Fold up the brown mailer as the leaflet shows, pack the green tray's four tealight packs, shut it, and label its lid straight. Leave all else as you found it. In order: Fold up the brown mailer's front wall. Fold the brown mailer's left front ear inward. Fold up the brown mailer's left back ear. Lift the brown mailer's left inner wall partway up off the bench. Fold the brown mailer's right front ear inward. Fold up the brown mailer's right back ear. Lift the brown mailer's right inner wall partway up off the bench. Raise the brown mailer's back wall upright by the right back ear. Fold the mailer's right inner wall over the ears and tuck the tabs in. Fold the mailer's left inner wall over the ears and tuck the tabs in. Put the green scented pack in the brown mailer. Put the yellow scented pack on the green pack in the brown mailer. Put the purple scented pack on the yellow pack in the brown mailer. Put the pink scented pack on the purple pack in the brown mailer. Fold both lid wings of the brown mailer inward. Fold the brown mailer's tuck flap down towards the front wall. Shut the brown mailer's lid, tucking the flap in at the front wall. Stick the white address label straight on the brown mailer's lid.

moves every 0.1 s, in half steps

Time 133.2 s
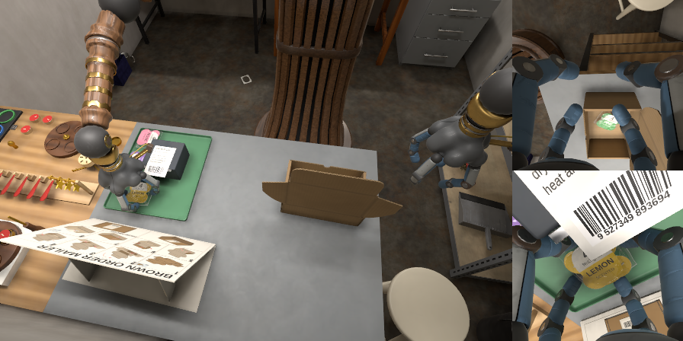C560 R393714348500600500500500400076t500453680i549500680m500548680r452500680e400613449 L610671340500600500554500416071t500545679i545500679m500455679r455499679e691563394

Rt500510495i487500494m500489495r513500494
Rt500510496i486500495m500488495r514499495
R501494503m500488496
R501462503
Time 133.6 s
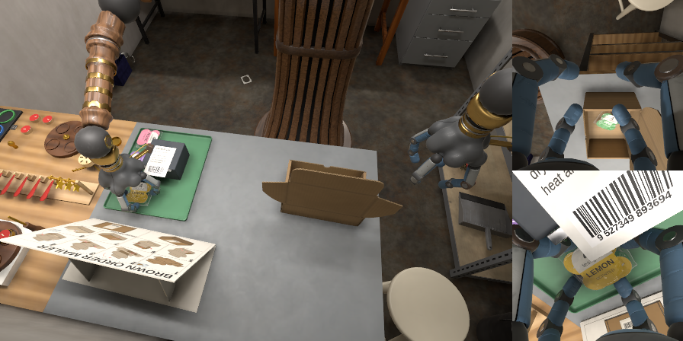C560 R393715349500600500500500400074t500454678i548500678m500548678r452500678e400613449 L610671340500600500554500416071t500545679i545500679m500455679r455499679e691563394

R502428501
R501410503e483458502
R505412503e484456500
R526424503501496498500e489464499
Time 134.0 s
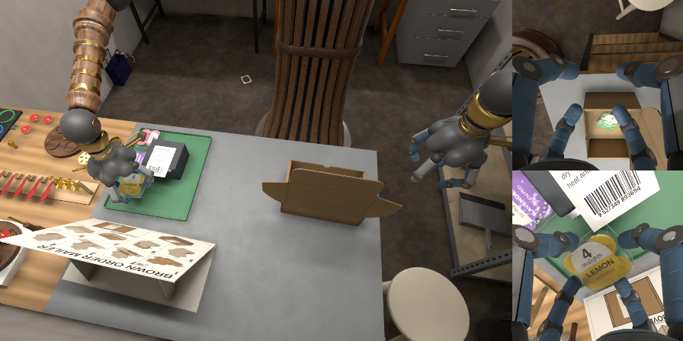C560 R393697349499600499500499400074t500454678i548500678m500548678r452500678e396604452 L610671340500600500554500416071t500545679i545500679m500455679r455499679e691563394

R552440506501492498500e493474501
R576464511500486500500e497488498
R595488515500484500500e502502497
R605498513501482498500e508506486
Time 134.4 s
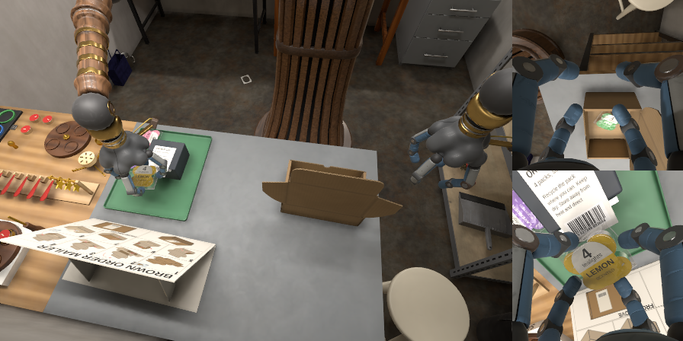C560 R409689351499600499509499400074t500454678i548500678m500548678r452500678e394601453 L610671340500600500554500416071t500545679i545500679m500455679r455499679e691563394

R605498513501482498500e510508483
R605498513500482500500e512510479
R602498514500482500500e514506471
R602498514501482498500e515506469
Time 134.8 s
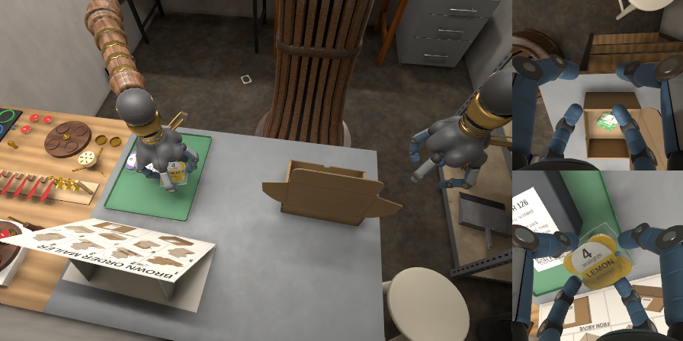C560 R432689353499600499523499403074t500454678i548500678m500548678r452500678e395602450 L610671340500600500554500416071t500545679i545500679m500455679r455499679e691563394

R604500515501482498500e520510465
R604500515501482498500e522510462
R604498515501482498500e525512459
R602498514501482498500e527510456
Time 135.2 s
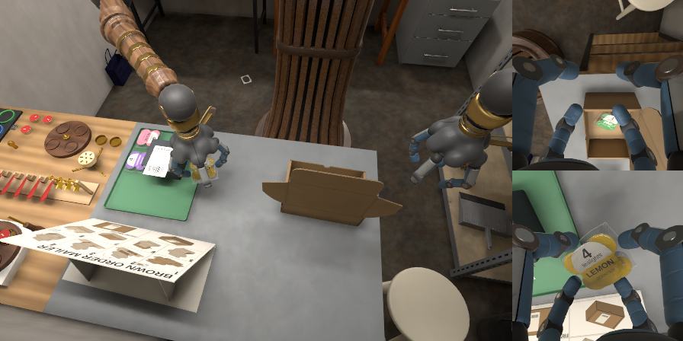C560 R455690356499600500536500407074t500454678i548500678m500548678r452500678e399604443 L610671340500600500554500416071t500545679i545500679m500455679r455499679e691563394

R603498512500482500500e528506454
R603498512500482500500e536512449
R602498510501484498500e539512446
R603500505501486498500e544510442
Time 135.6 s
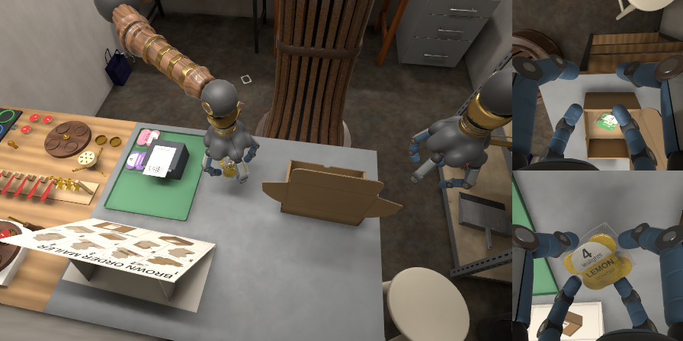C560 R478690358499600500548500413074t500454678i548500678m500548678r452500678e406605433 L610671340500600500554500416071t500545679i545500679m500455679r455499679e691563394

R603500501501490498500e551510439
R602498494498492499500e559512437
R602498486498494499500e564512435
R602498482e570508434
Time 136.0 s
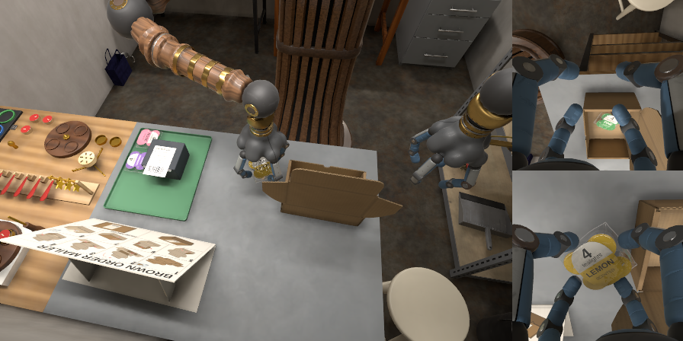C560 R498690357499600500554500416074t500454678i548500678m500548678r452500678e418607419 L610671340500600500554500416071t500545679i545500679m500455679r455499679e691563394

R600498478
R599498476
R597500475
R597500475e584500444
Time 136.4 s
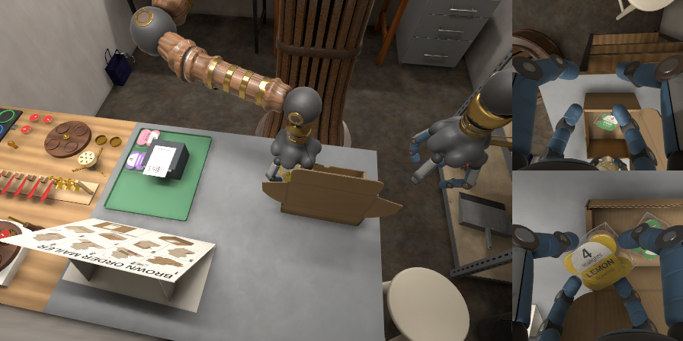C560 R523690351500600500554500416074t500454678i548500678m500548678r452500678e436609406 L610671339500600500554500416071t500545679i545500679m500455679r455499679e691563394

R597502475
R596502472
R589504472
R553502484498498499500
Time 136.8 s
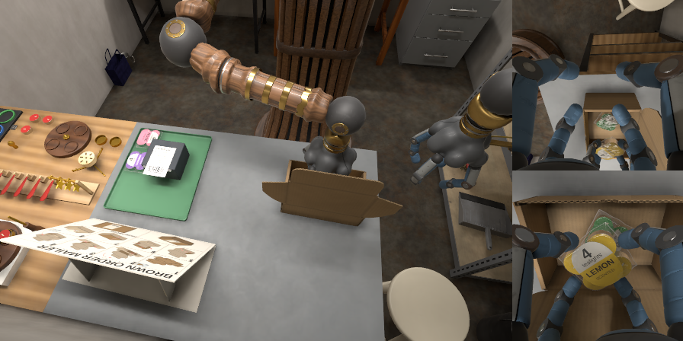C560 R542691345500600500554501416074t500454678i548500678m500548678r452500678e455610396 L610671340500600500554500416071t500545679i545500679m500455679r455499679e691563394

R515498497
hold
hold
hold
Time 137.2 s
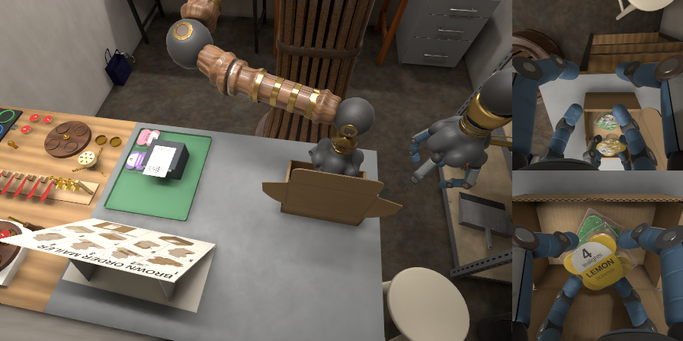C560 R547691344500600500555500416074t500454678i548500678m500548678r452500678e457610396 L610671340500600500554500416071t500545679i545500679m500455679r455499679e691563394

hold
R499498502
R496498502
hold
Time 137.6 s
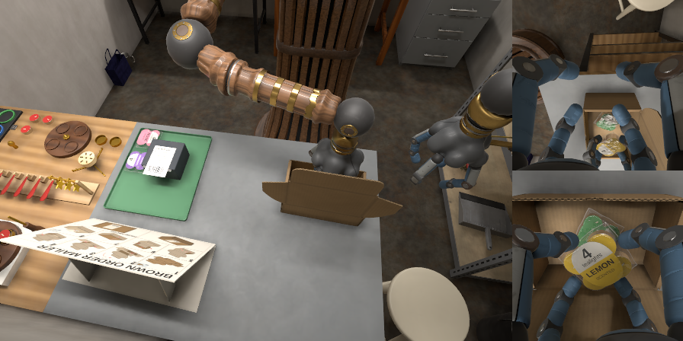C560 R547691344500600500555500416074t500454678i548500678m500548678r452500678e456610396 L610671340500600500554500416071t500545679i545500679m500455679r455499679e691563394

R496498502
hold
Rt500508498r514498496
R499516502e508502498
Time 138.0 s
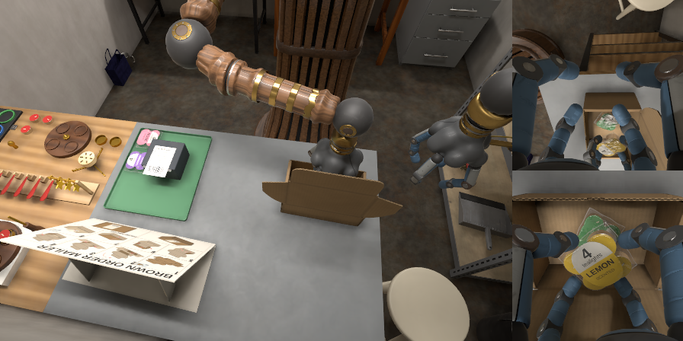C560 R546691344500600500555500416074t500454679i548500678m500548678r452500678e456610396 L610671340500600500554500416071t500545679i545500679m500455679r455499679e691563394

R498548499e513516501
R497568498e518532505
R497572501e518536508
R499560502
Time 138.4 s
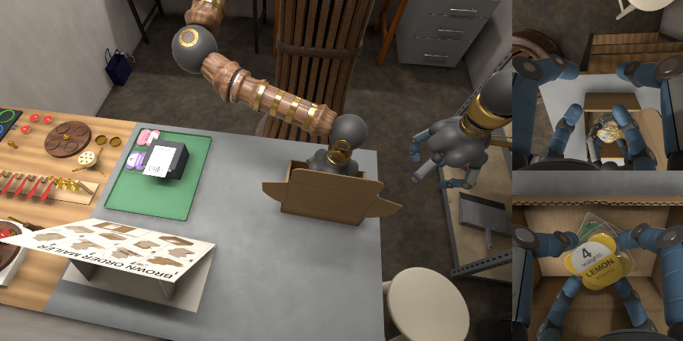C560 R546704343500600500555500416074t500454679i548500678m500547678r452500678e459615397 L610671339500600500554500416071t500545679i545500679m500455679r455499679e691563394

R498542503
R498524503
hold
hold
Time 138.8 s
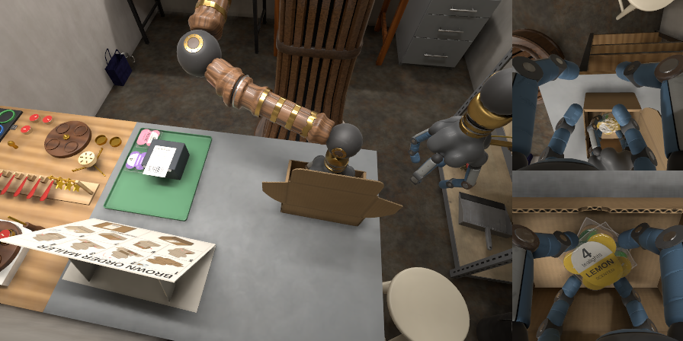C560 R546711343500600500555500416074t500454679i548500678m500547678r452500678e460618398 L610671340500600500554500416071t500545679i545500679m500455679r455499679e691563394

hold
Rt500505498i493500498m500494498r507499498
Rt500500501i499500500m500499500r501500500
Rt500499500i501500500m500501500r499500500
Rt500498500i502500500m500502500r498500500
Rt500498500i502500500m500502500r498500500
Rt500497500i503500500m500503500r497500500
Rt500495500i505500500m500505500r495500500
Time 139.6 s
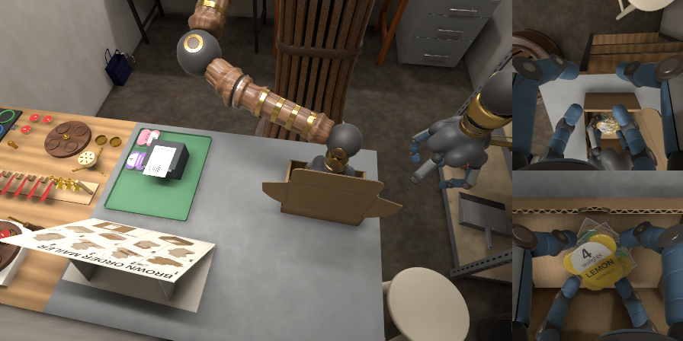C560 R546711343500600500555500416080t500451679i551500679m500550678r449500679e460619398 L610671340500600500554500416071t500545679i545500679m500455679r455499679e691563394

Ri504500500m500504500r497500500
Ri501500500m500502500
hold
R499478502m500500501
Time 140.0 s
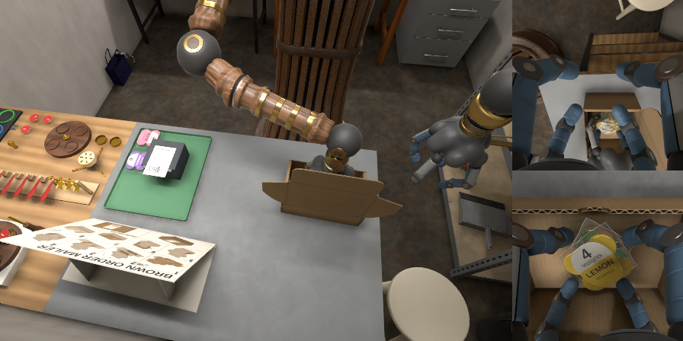C560 R546711343500600500555500416088t500446679i554500679m500554678r446500679e460619398 L610671340500600500554500416071t500545679i545500679m500455679r455499679e691563394

R499438502e495472488
R495412504e485458487
R489406507e481456489
R466426515e464468503
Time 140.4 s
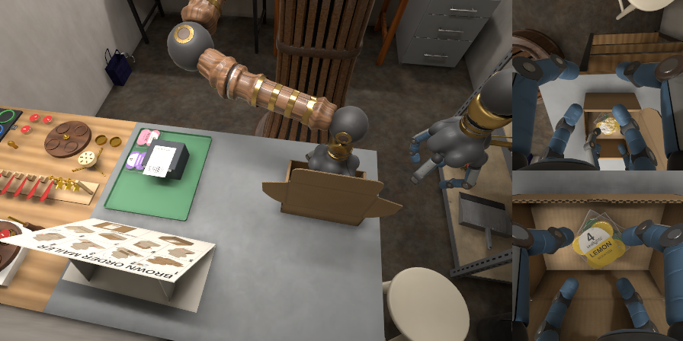C560 R545695343500600499555499416088t500446679i554500679m500554679r446500679e456611396 L610671340500600500554500416071t500545679i545500679m500455679r455499679e691563394

R430462527e437486522
R403488533e421498538
R396498533e420500544
R399500532503500502500e426498545
